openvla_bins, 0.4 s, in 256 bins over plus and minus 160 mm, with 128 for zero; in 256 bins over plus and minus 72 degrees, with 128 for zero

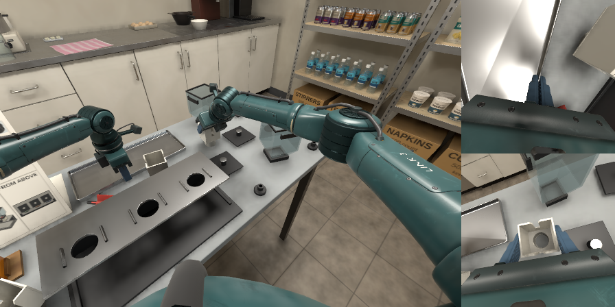R -81 -98 717, -36 21 91, 83 -38 41, 61. L -331 72 619, 0 74 67, 66 50 -56, 2. Base. Camera 483, 0 -74 -67

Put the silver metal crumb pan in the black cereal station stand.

128 116 117 128 128 128 132 129 113 115 128 128 128 1 128 128 128
